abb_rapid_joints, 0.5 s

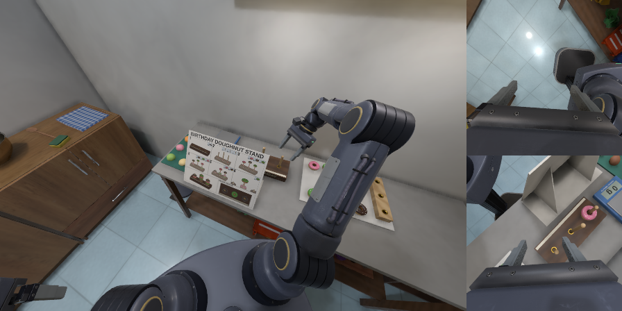R joints 22 29 -13 76 11 85 45, 444 -385 1003, -8 49 -87, 98 18 1, 73. L joints -13 -43 -27 121 -38 94 -12, 141 401 1086, 0 0 -100, 0 -100 0, 110. Torso joints 520. Base. Camera 46 -21 1531, 63 -17 -75, -26 -96 0
T_ROB_R: MoveAbsJ [21.7,29.0,-12.7,75.9,11.3,85.1,45.2], vmax, fine, tool0;
T_ROB_R: g_MoveTo 73.0;
T_ROB_L: MoveAbsJ [-13.0,-42.7,-26.9,120.9,-37.9,94.3,-12.2], vmax, fine, tool0;
T_ROB_L: g_MoveTo 110.0;
Set_torso [519.7];
Set_base [0.0,0.0,0.0];

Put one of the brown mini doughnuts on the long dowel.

T_ROB_R: MoveAbsJ [37.1,24.2,-18.1,79.0,10.3,87.8,27.8], vmax, fine, tool0;
T_ROB_L: MoveAbsJ [-13.0,-42.7,-26.8,120.9,-37.9,94.3,-12.2], vmax, fine, tool0;
Set_base [0.0,0.1,0.0];
